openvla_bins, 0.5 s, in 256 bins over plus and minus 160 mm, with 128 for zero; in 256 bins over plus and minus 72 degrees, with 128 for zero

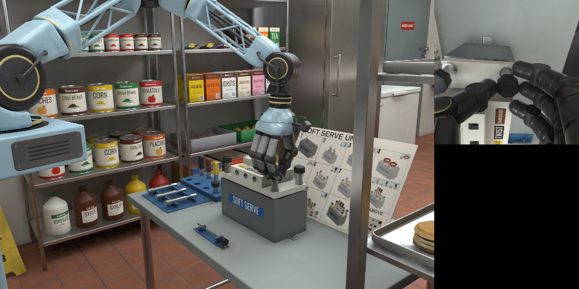R 161 70 1056, -3 97 23, -80 11 -58, 28, tips 0 -25 176, 30 15 176, 0 27 179, -30 15 176. Base. Camera 527, -3 -97 -23

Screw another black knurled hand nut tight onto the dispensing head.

128 122 126 125 38 107 61 128 123 128 128 135 129 128 130 127 128 135 129 128 128 128
